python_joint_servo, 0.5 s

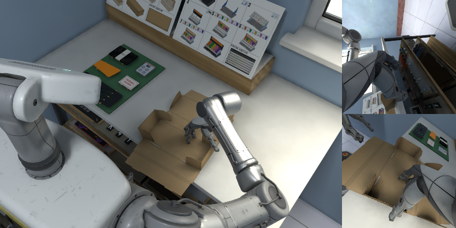R joints 44 28 -49 95 66 -85 -23, 570 -70 816, -14 -28 -95, 6 96 -29, 104, tips 9 -9 133, 25 107 136, 8 115 133, -11 104 132. L joints -32 32 -45 130 -10 -25 -58, 317 132 767, 81 6 -59, -5 100 5, 79, tips 11 -4 134, 24 -98 136, 6 -99 135, -11 -100 131. Torso joints 757. Base. Camera -95 -352 1854, 54 34 -77, 55 -84 1
right.servo_j([0.763, 0.481, -0.850, 1.662, 1.153, -1.479, -0.406])
right.gripper.move(0.104)
right.move_thumb(0.009, -0.009, 0.133)
right.move_index(0.025, 0.107, 0.136)
right.move_middle(0.008, 0.115, 0.133)
right.move_ring(-0.011, 0.104, 0.132)
left.servo_j([-0.563, 0.554, -0.784, 2.267, -0.183, -0.438, -1.005])
left.gripper.move(0.079)
left.move_thumb(0.011, -0.004, 0.134)
left.move_index(0.024, -0.098, 0.136)
left.move_middle(0.006, -0.099, 0.135)
left.move_ring(-0.011, -0.100, 0.131)
torso.move(0.757)
base.move(0.000, 0.000, 0.000)

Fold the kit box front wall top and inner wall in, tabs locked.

right.servo_j([0.762, 0.478, -0.863, 1.646, 1.144, -1.482, -0.408])
right.move_thumb(0.007, -0.021, 0.129)
right.move_index(0.025, 0.116, 0.133)
right.move_middle(0.006, 0.118, 0.132)
right.move_ring(-0.011, 0.118, 0.128)
left.servo_j([-0.432, 0.572, -0.783, 2.212, -0.108, -0.471, -0.957])
left.move_thumb(0.011, -0.003, 0.134)
left.move_middle(0.006, -0.098, 0.135)
